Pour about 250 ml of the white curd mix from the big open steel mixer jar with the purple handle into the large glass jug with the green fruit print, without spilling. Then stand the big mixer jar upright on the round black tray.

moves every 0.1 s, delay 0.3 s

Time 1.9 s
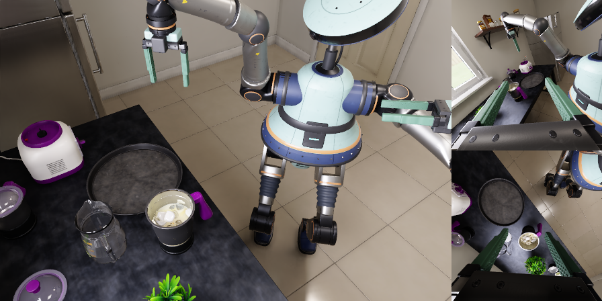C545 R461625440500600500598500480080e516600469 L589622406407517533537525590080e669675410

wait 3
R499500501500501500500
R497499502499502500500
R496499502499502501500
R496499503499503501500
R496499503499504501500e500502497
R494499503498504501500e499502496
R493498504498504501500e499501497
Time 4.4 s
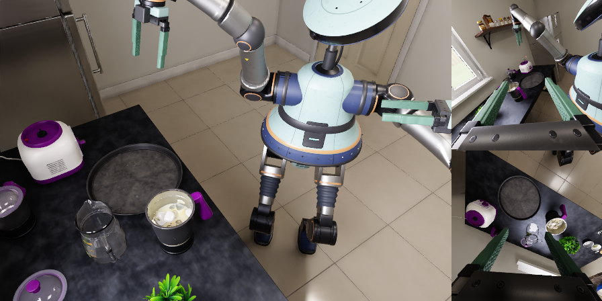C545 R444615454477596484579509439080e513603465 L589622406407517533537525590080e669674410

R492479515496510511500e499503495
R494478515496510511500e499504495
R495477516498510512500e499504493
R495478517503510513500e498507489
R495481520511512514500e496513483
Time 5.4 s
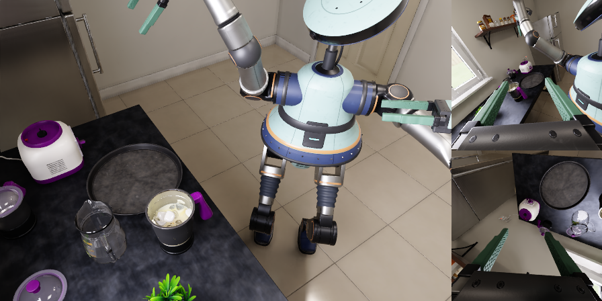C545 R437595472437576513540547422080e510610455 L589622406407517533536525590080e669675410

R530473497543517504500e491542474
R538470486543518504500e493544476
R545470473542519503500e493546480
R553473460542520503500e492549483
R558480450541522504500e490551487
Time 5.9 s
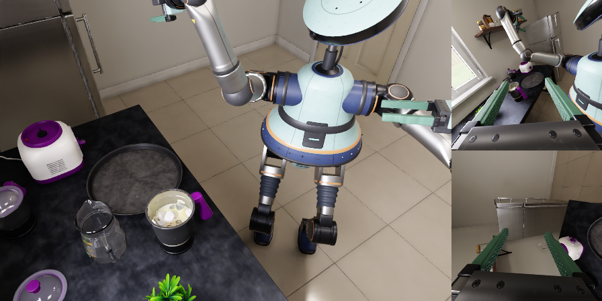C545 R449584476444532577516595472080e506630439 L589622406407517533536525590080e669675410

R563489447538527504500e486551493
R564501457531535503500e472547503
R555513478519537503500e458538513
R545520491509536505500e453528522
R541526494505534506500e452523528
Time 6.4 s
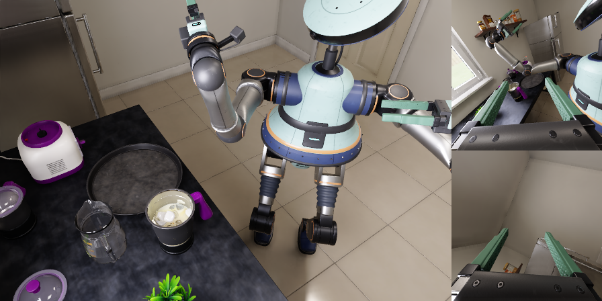C545 R483574451491458590516589543080e497661432 L589622406407517533536525590080e669675410

R538533489503531507500e455520532
R535540483502529509500e458516536
R532548480502528510500e461514539
R528556479501529513500e463512544
R523563481498531518500
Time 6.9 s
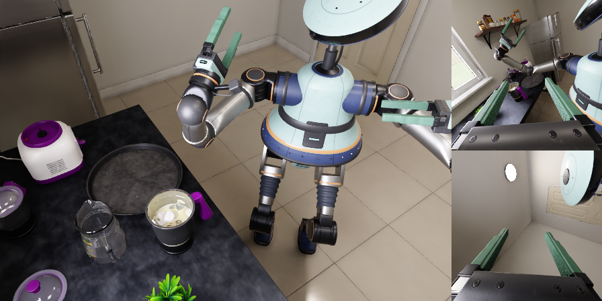C545 R506590444548450572533586538080e473674447 L589622406407517533536525590080e669675410

R518566482494534523500
R511565480492535527500e477503545
R501561478491534529500e482499541
R491560475491533531500e485496541
R481557475491532532500e488493539
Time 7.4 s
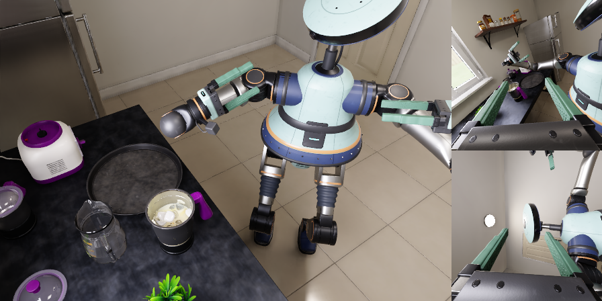C545 R517620434589473536521596519080e459679467 L588622406407517533537525590080e669675410

R470555475492530534500e490490539
R460552478493528535500e492486539
R450547481493527536500e495486537
R442539486493526537500e497483536
R439531491495524537500e500480532
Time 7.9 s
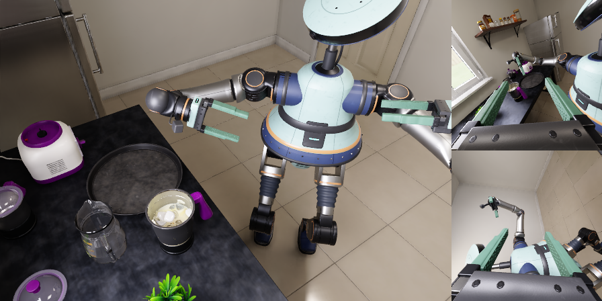C545 R508651420592531477469595505080e451677489 L589622406407517533536525590080e669675410

R439525495498522536500
R453523496502519529500
R480524494506514515500e499500497
R506523492509508503500e499505484 Le501500500
R519521491509505498500e498504478
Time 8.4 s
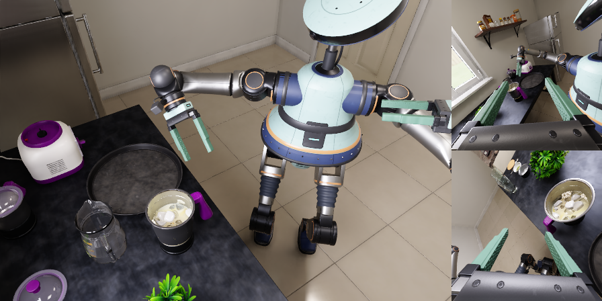C545 R477669414536573442422558523080e450668507 L589622407407517533537525590080e669674410

R523517491509504498500e499503475
R522515492508504500500e500500476
R522513492508504502500e501497477 Le500501500
R520511494507504503500e501494477
R518509495506504504500e502493478
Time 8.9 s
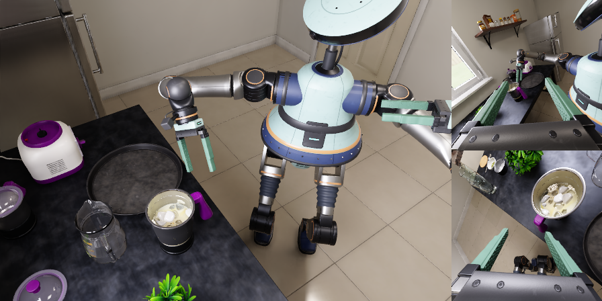C545 R482680410524583450423548542080e449669499 L588622406407517533537525590080e669674410

R516508496506505505500e503490480 Le501498500
R514507496505505507500e504487481
R510505497504505508500e505485482
R508503497503505508500e505484484
R506502498502506508500e506484485
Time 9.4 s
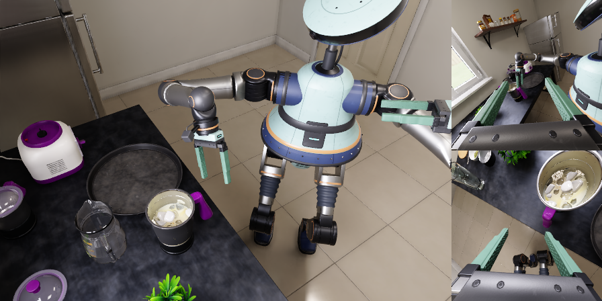C545 R492686407513590459423535554080e451665487 L588622406407517533537525590080e669674410

R504501499502506509500e506485486
R502500499501506509500e506483489
R499499499500507510500e506481491
R498498500500507510500e507481491
R497497500500506509500e507482493
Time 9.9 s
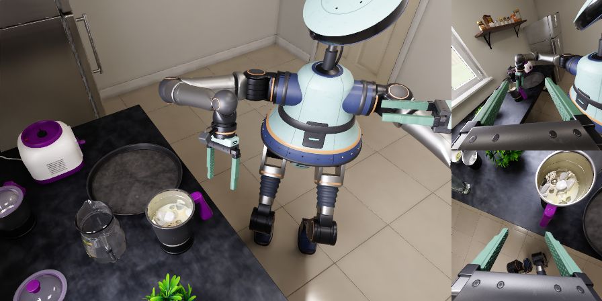C545 R495687406494593463425520563080e453657478 L589622406407517533536525590080e669674410

R495496500499506509500e506484495
R493495500498507509500e506484496
R493494501498507509500e506484497
R493494501498506508500e506485498
R493494501498505507500e506486499
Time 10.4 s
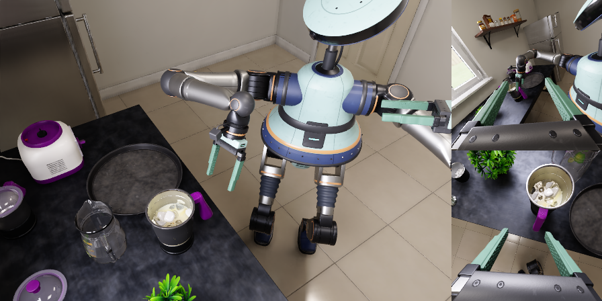C545 R493686406472589464431508572080e457647474 L589622406407517533537525590080e669674411

R493494501497505507500e506486500
R493494501497505507500e506488499
R493494501498505506500e505489500
R493494501498504505500e505490500
R494494502498504505500e504492500
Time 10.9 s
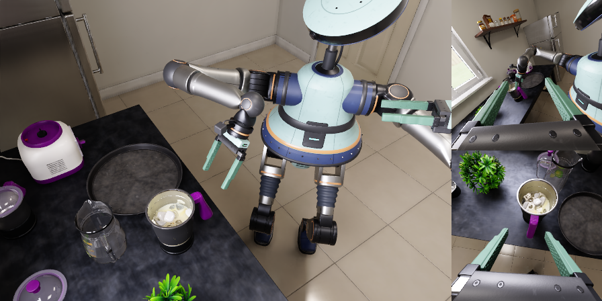C545 R489682406456582464439502579080e460639473 L589622406407517533537525590080e669674411

R495495502498504504500e503493501
R496496501498503503500e503494501
R496497500499502503500e502495501
R497498500499501502500e502496500
R498498500499501501500
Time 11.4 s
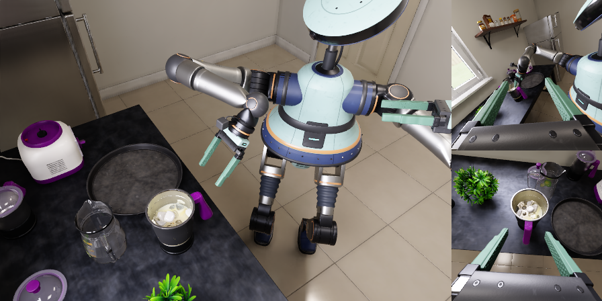C545 R486679407446576465446501584080e463634474 L589622406407517533537525590080e669674411

hold
hold
R498509499501500500495
R495519498501499499484
R491529496501499498500
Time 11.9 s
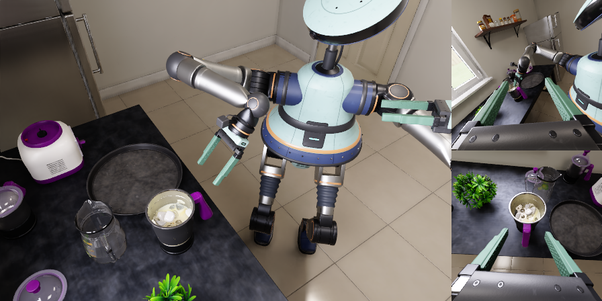C545 R485678407443574464447500585080e463632474 L589622406407517533537525590080e670674411

R489537495502499497486
R489542494502499496500
R489542493502499497492e494516499
R489535494502499497500
R490528495
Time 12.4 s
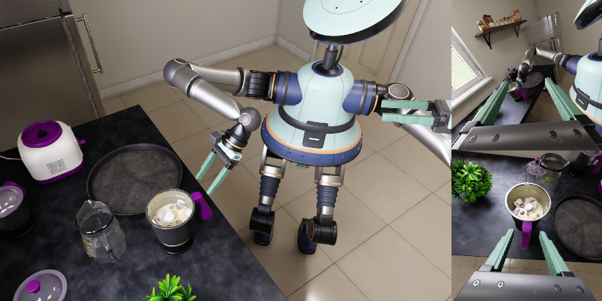C545 R480695404447578466446500584052e460640473 L589622406407517533536525590080e670674411

R491523495501499498500
R491520494501500498497
R491517494501500498500
R492515495
R495509497
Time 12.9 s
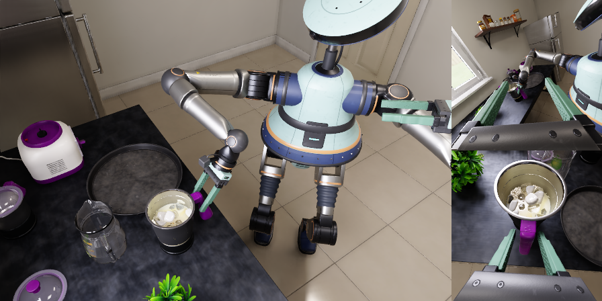C545 R475710401451581468445500584044e458647473 L589622406407517533536525590080e669674410

hold
hold
R500499500500500500460
R500499500500500500460
R500500500500500500460
R500500500500500500465
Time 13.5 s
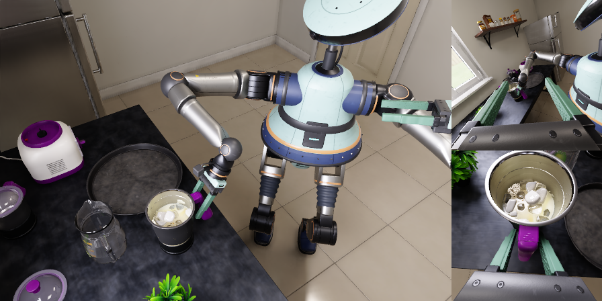C545 R473714400452582468445500583044e457649473 L589622406407517533537525590080e669674411

hold
hold
hold
R500496500
R500492500
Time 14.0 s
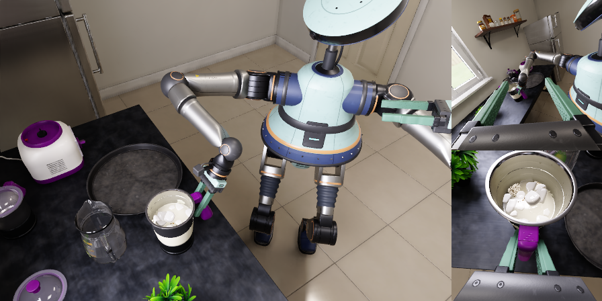C545 R473714400452582468445500583027e457649473 L589622406407517533537525590080e669674411

R500486500
R500481499
R500479498e502490502
R501479499
R502485500498500503500
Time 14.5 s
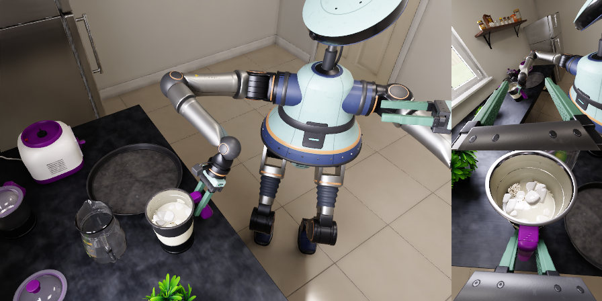C545 R473712400454584470445500583027e457648474 L588622406407517533537525590080e669674410

R501492500
hold
R500496500497500504500
hold
hold
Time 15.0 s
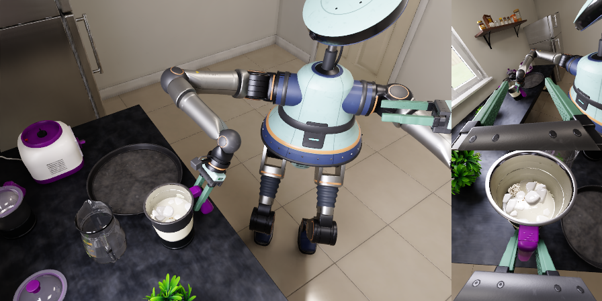C545 R473707400454584470445500584027e457646474 L588622406407517533537525590080e669674410

R501495500498500504500
hold
R501494500 L501498501
R500490501e500493501 L501494501e498495499
R500482500e500486501 L501487501e498488500
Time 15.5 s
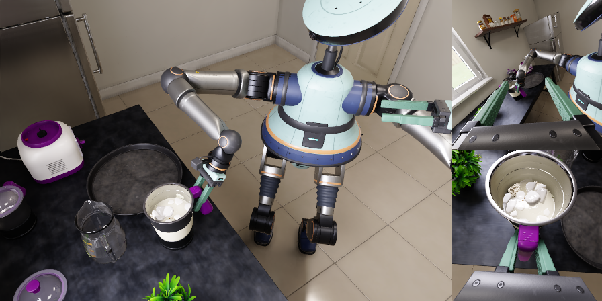C545 R473707400453583469445500584027e457646474 L588622406407517533537525590080e669674410

R500476500e500481501 L501481501e499482500
R501472500e500479501 L501476501e498478499
R501474501e500479501 L501478501e499479499
R501477500e500480501 L501482501e501482500
R501480500e500482501 L501485501e501484500
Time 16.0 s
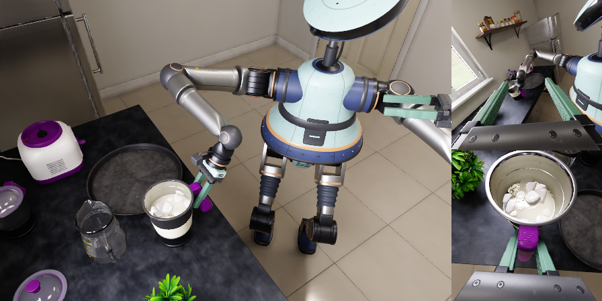C545 R473702400453582469445500584027e457641474 L588617406407517533537525590080e669669410

R500481500e500484500 L501485501e500486500
R500480500e500483500 L501484501e500485500
R501480500e500483500 L501485501e500485500
R501479500e500483500 L501484501e500484500
R501479500e500482501 L501484501e500483501
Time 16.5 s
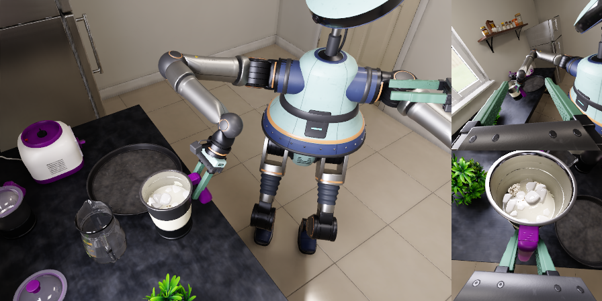C545 R473691400452582469445500584027e458631474 L588607406407517533537525590080e668659410

R501481501e500483500 L501485501e500485500
R501481500e500483500 L502485501e500485500
R500480500e500483500 L501484501e500485500
R500478500e500482501 L501483501e500484500
R501480501e500482501 L501484501e500484500
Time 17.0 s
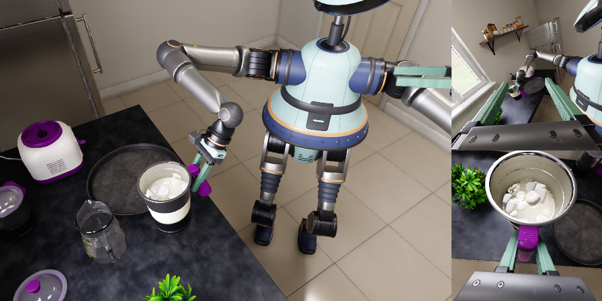C545 R473683400452582469445500584027e458623474 L588598406407517533537525590080e668651410

R501482501e500484500 L501486501e500486500
R501481500e500484500 L501485500e500486500
R500481500e500484500 L501486501e500486500
R501483500e500484500 L501488501e501487502
R501488501e500487499 L501493501e502492502
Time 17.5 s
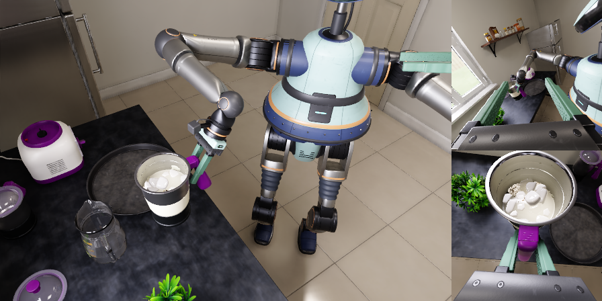C545 R473674400453582469445500584027e458613474 L588589406407517533537525590080e668640410

Re500494498
R501496501498500503500
hold
hold
R500494500
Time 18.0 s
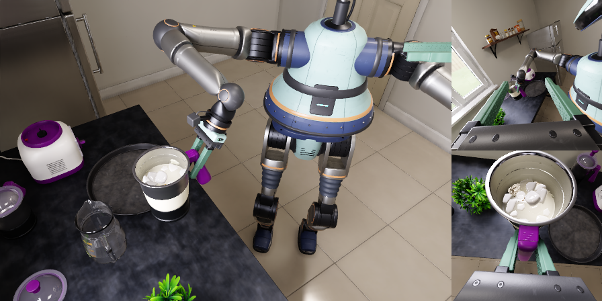C545 R473670400452582469445500584027e457608474 L588585406407517533537525590080e669637410

R497496503498499503500
R494497506
R490499510498498503500
R487500512498497503500
R483501516499496503500
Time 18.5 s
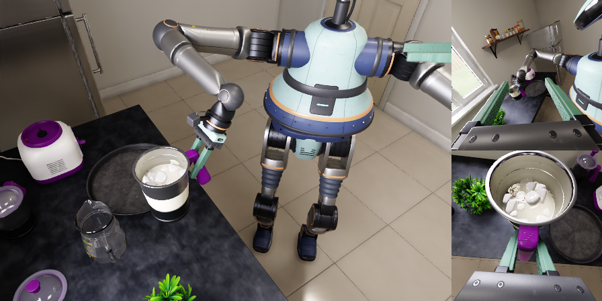C545 R472670400453582468444500583027e457609475 L588585406407517533537525590080e669637410

R481502519499495503500
R477503522498495503500
R473504525498494503500
R469505528498493503500
R466506530498493503500
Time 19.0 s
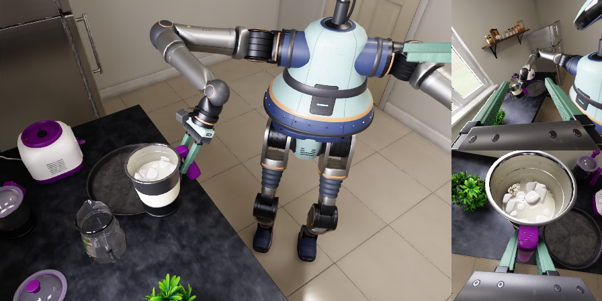C545 R463673409455582465438500578027e451617492 L588585406407517533537525590080e669637410

R465506530499493503500
R462506528500492503500
R458505522502490503500
R455502516504489503500
R453501512505489503500
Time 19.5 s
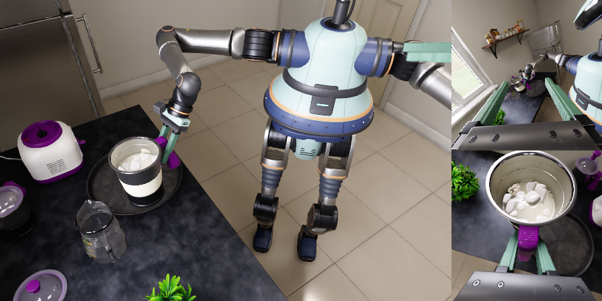C545 R446678422460582460429500570027e451632516 L588585406407517533537525590080e669637410

R452500510506489503500
R452499510506489503500e497496492
R455498508505488504500e495495487
R461493503506488505500e493490481
R470488498507488505500e493487477
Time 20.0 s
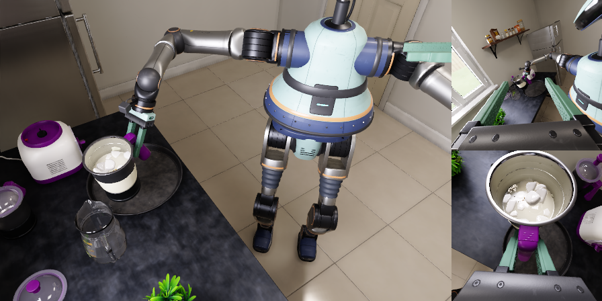C545 R419683432470588464415492551027e453636523 L588585406407517533537525590080e669637410

R477485493507487505500
R480484491507487505500
R481483490507488506500
R482483490507488506500
R485482488507489506500
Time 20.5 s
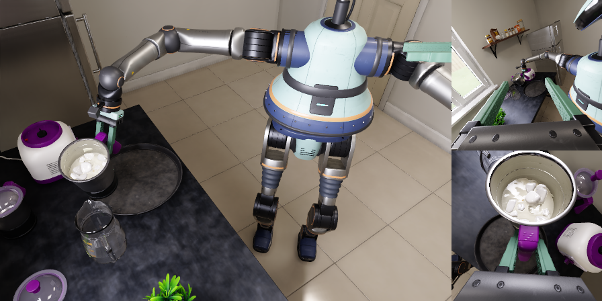C545 R402682432474593473406483530027e450630513 L588585406407517533537525590080e669637410

R488482486507489506500e503482464
R491482485506490506500e504484466
R492480486506491507500e504488471 Le500499502
R495482486504492507500e502491475
R496487489503494506500e502493479
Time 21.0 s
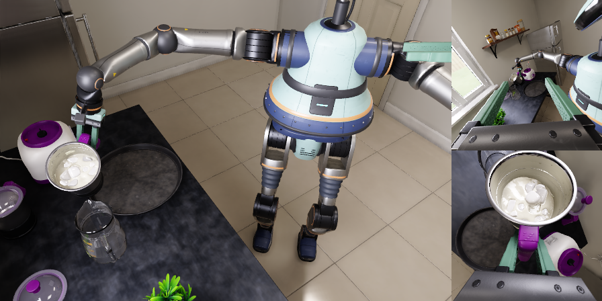C545 R393676426472595484404473504027e450621495 L588585406407517533536525590080e669637410

R496488491503495505500e502497482
R498488490502495504500e501496484
R499490494501497503500e500497489
R499492497500498503500e499497492
R500493498e498497496
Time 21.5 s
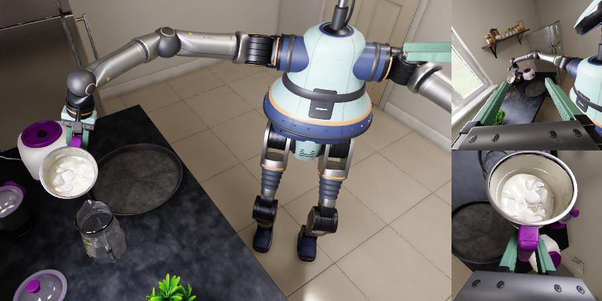C545 R389670418466594493407465485027e454616479 L588585406407517533537525590080e669637410

R500494499e497498499
Re496499501 L502499501
R501495500497499501500e495498501
Re496499502
Re497499500
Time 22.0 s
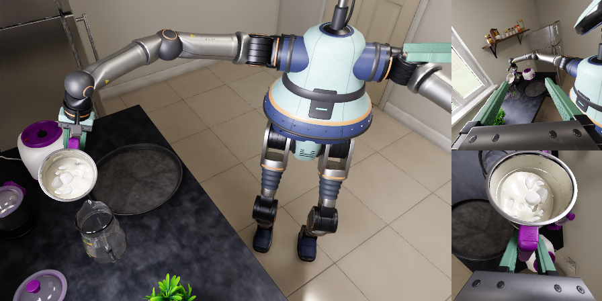C545 R389669417465593494408464482027e455616476 L588585406407517533537525590080e669637410

R501494500498500500500e496498500
Re496498501
Re497499501
Re497500502
Re498499501
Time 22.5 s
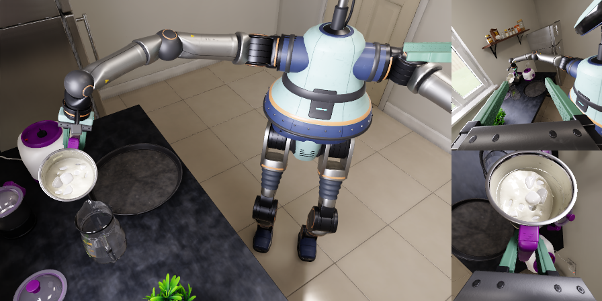C545 R389669417466594494408465481027e455616476 L588585406407517533537525590080e669637410

Re498498501
R501493499e497498502
R501493499e498498500
R501493499e497498502
Re498498501
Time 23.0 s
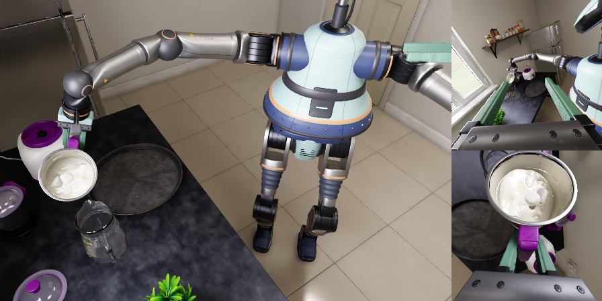C545 R389669417466594494408465481027e455616476 L588585406407517533537525590080e669637410

hold
hold
hold
hold
hold
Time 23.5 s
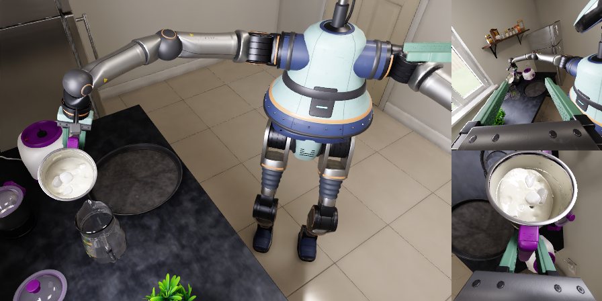C545 R389668417466594494408465481027e455616476 L588585406407517533537525590080e669637410

hold
hold
hold
hold
hold
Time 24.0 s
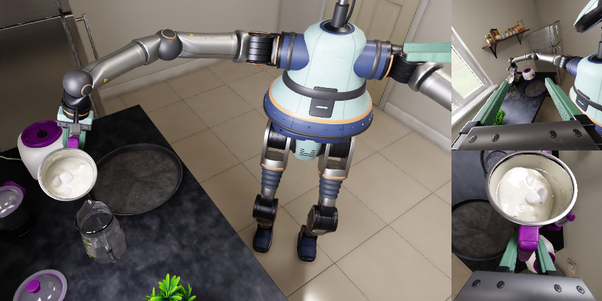C545 R389668417466594494408465481027e455616476 L588585406407517533537525590080e669637410

hold
hold
hold
hold
hold
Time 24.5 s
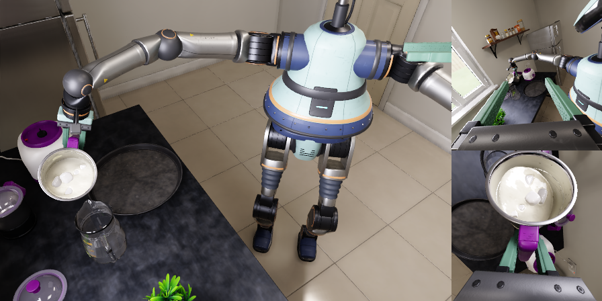C545 R389668417466594494408465481027e455616476 L588585406407517533537525590080e669637410

R504494495500498503500
R506492491502496505500
R505490488504494506500
R501489490506493508500
R499490491507494509500e506502483
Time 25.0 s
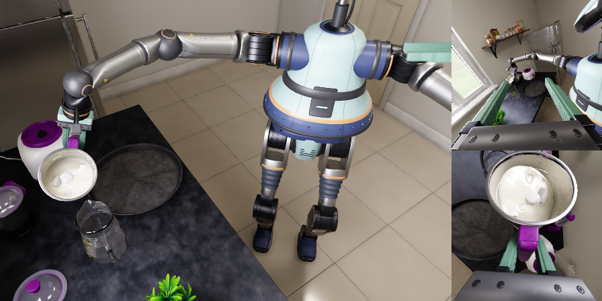C545 R390668416464593495409464479027e456615475 L588585406407517533537525590080e669637410

R499490492507495509500e505504484
R502490494506498509500e503502489
R504489495505499510500e502497491 Le503498502
R506491496505499509500e503498491
R506490495505500508500e503497491
